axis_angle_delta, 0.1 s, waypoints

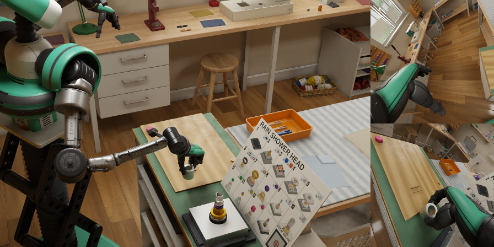R 215 -517 112, 0 0 -100, 100 3 0, 35, tips 15 21 125, 24 71 125, 6 72 126, -10 40 58, -21 40 53. L 453 88 405, 0 0 -100, -100 0 0, 96, tips 15 12 123, 21 -106 124, 4 -106 125, -13 -107 122, -28 -104 102. Base. Camera -844 -1313 1189, 66 50 -56, 61 -80 0

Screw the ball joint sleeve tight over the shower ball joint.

right position: -3.3 -6.9 7.0; rotation: 0.04 0.00 1.00 11.6; gripper: 2.0; thumb: 0.0 1.4 -0.3; index: -0.1 -0.7 -0.1; middle: 0.0 -0.8 -0.2; ring: -0.1 0.2 -0.2; little: 0.1 0.0 0.0
left position: 0.0 0.0 0.0; rotation: -0.70 -0.33 0.63 0.1
base: 0.0 0.0 0.0
